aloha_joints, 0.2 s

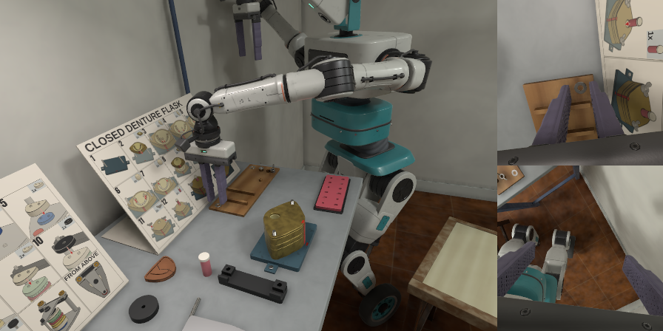R joints 158 48 -114 106 -40 107 -124, 310 -230 336, 0 0 -100, 0 -100 0, 128. L joints 99 14 -112 50 110 -81 73, 613 150 36, 0 0 -100, 64 -76 1, 28. Torso joints 318. Base. Camera 786 852 497, -32 -83 -46, -91 41 -9
[1.734, 0.243, -1.954, 0.879, 1.917, -1.409, 1.279, 0.22, 2.753, 0.833, -1.985, 1.851, -0.706, 1.859, -2.162, 1.00, 0.318, 0.000, 0.000, 0.000]

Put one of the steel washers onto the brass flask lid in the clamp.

[1.715, 0.240, -1.954, 0.879, 1.906, -1.393, 1.284, 0.22, 2.753, 0.833, -1.985, 1.851, -0.706, 1.859, -2.162, 1.00, 0.318, 0.000, 0.000, 0.000]
